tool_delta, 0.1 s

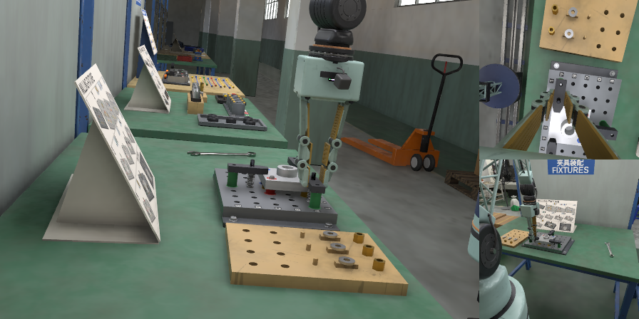R 184 269 1143, 0 100 0, -99 0 -10, 28. Camera 351, 2 22 98, 99 -10 0

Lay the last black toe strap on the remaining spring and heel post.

R500500501500500500515
